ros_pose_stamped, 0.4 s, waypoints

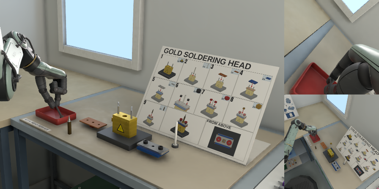R 458 429 915, 8 -17 -98, 99 16 5, 0, tips 20 46 149, 22 67 151, 8 54 76, -13 52 68. Camera -101 -682 1360, 63 71 -32, 76 -65 4
pose: {position: {x: 0.4578, y: 0.4292, z: 0.9146}, orientation: {x: 0.645, y: 0.758, z: -0.039, w: 0.085}}
gripper: {position: 0.0000}
thumb: {thumb_x: 0.0195, thumb_y: 0.0461, thumb_z: 0.1487}
index: {index_x: 0.0217, index_y: 0.0670, index_z: 0.1505}
middle: {middle_x: 0.0080, middle_y: 0.0539, middle_z: 0.0757}
ring: {ring_x: -0.0134, ring_y: 0.0522, ring_z: 0.0675}

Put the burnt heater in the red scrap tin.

pose: {position: {x: 0.4549, y: 0.4429, z: 0.8863}, orientation: {x: 0.645, y: 0.759, z: -0.037, w: 0.081}}
gripper: {position: 0.0002}
thumb: {thumb_x: 0.0194, thumb_y: 0.0452, thumb_z: 0.1486}
index: {index_x: 0.0217, index_y: 0.0679, index_z: 0.1505}
middle: {middle_x: 0.0080, middle_y: 0.0533, middle_z: 0.0763}
ring: {ring_x: -0.0133, ring_y: 0.0516, ring_z: 0.0678}
